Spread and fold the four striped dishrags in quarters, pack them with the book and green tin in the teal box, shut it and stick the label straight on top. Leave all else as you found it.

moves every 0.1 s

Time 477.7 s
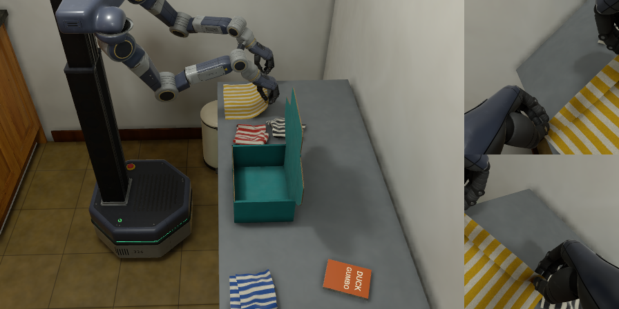C544 R534794640504600500598496518000t516543622i521558625m504558625r487554622l473556609e434769625 L533794688503600500401503512000t516456622i521443625m504444624r488448622l472445610e441762734

hold
L499499500500499500500
hold
hold
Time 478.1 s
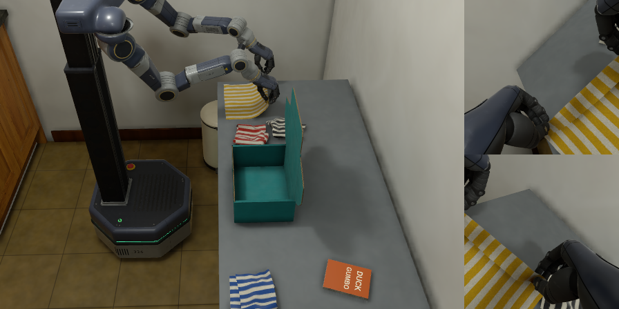C544 R535794640504600500598496518000t516543622i521558625m504558625r487554622l473556609e434769625 L533794688503600500401503512000t516456622i521443625m504444624r488448622l472445610e441762734

R497499499 L497499499
R494499498 L494499498
R492499498 L492498498
R490499497 L490497497
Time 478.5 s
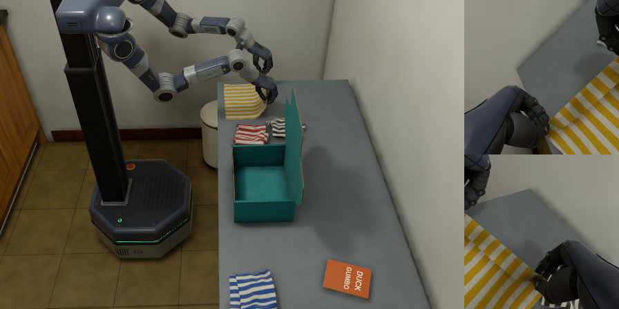C544 R532794640504600500598496518000t516543622i521558625m504558625r487554622l473556609e433770624 L531794688503600499401503511000t516456622i521443625m504444624r488448622l472445610e440763734

R488498496 L487498496
R486498496 L485498496
R485499497 L484499497
R484500497500500501500 L484499498
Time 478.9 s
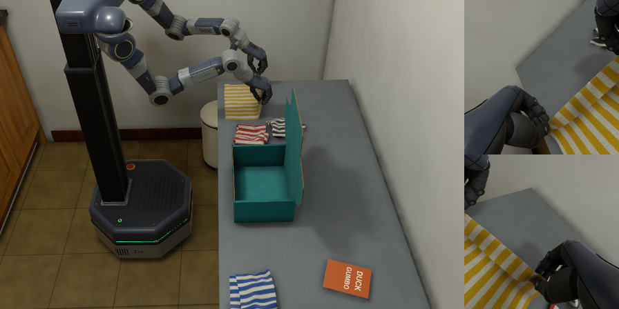C544 R526793638504600500598496518000t516543622i521558625m504558625r487554622l473556609e428772622 L525794686503600500401503512000t516456622i521443625m504444624r488448622l472445610e436765734

R484500498 L484499498
R484500499 L484500498e490504502
R483501499 L483502498
R483502499 L483503499
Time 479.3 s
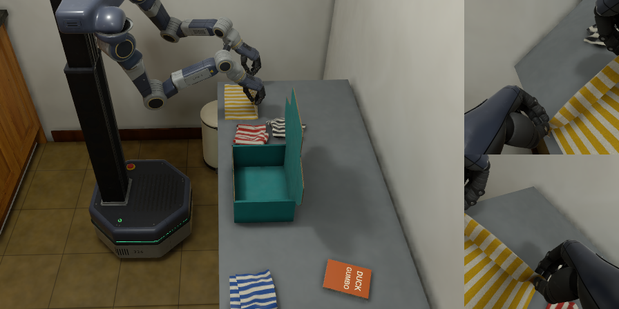C544 R519794638503600500598497518000t516543622i520558625m504558625r487554622l473556609e423775620 L518794686503600499401503512000t516456622i521443625m504444624r488448622l472445610e431768734

R484504499 L484504499
R484505499 L484504499
R485505499 L484505499
R486506499 L485506499
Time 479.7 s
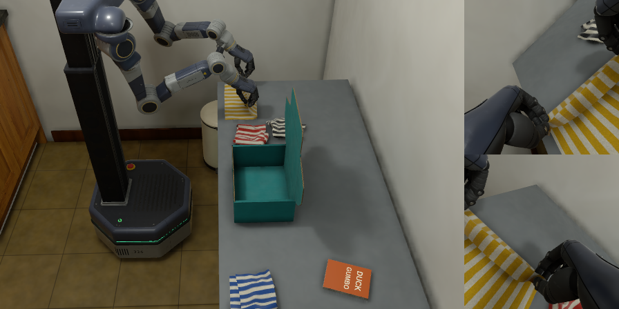C544 R513796638503600500598497518000t516543622i521558625m504558625r487554622l473556609e417777616 L511796686503600499401503512000t516456622i521443625m504444624r488448622l472445610e423772732

R486508499 L486507499
R486509499 L486509500
R487509500 L487510499
R488510500 L488511499
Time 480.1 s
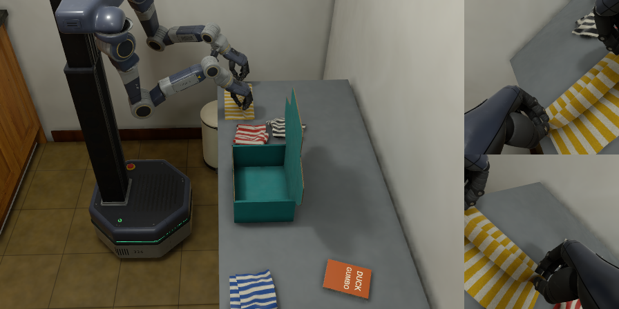C544 R507800638503600500598497518000t516543622i520558625m504558625r487554622l473556609e411779612 L505801686503600499401503512000t516456622i521443625m504444624r488448622l472445610e415775728

R489511499 L490511500e486505494
R491511499 L491511499
R493510499 L493510500
R495509499 L495508500
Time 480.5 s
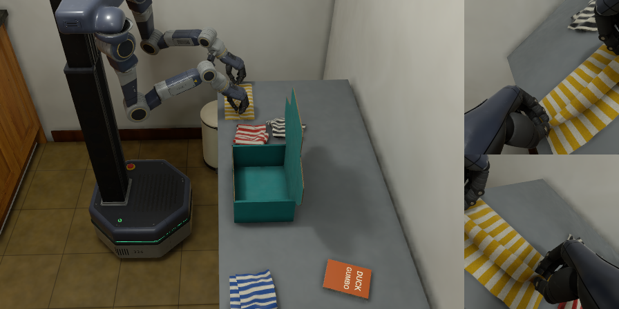C544 R504805637503600500598497518000t516543622i520558625m504558625r487554622l473556609e407780608 L502805686503600499401503512000t516456622i521443625m504444624r488448622l472445610e409778725

R496507500 L496507500
R497505500 L497505499
L498502499
hold
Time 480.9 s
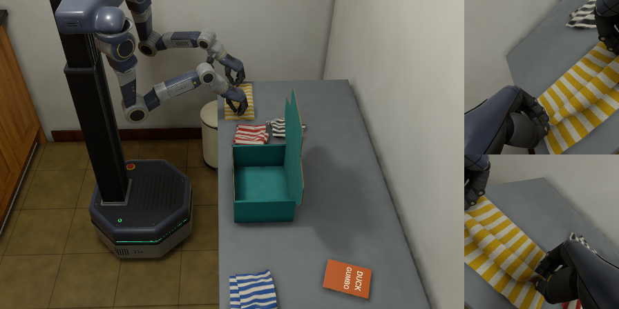C544 R503807638503600500598497518000t516543622i521558625m504558625r487554622l473556609e406780607 L502807686503600500401503512000t516456622i521443625m504444624r488448622l472445610e406779723

hold
hold
R499501500 L499501500
R499503500 L499503500
R499504499 L499503500
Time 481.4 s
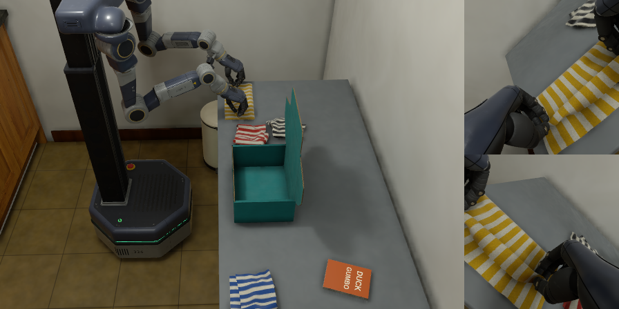C544 R503808638503600500598497518000t516543622i521558625m504558625r487554622l473556609e406781607 L502808686503600500401503512000t516456622i521443625m504444624r488448622l472445610e406779722

R499503499 L499503500
R500502499 L499503500
R500502500 L499502500
R499501500t500506498i500494498 L499502500t500496499i500505499r500498500l500499500
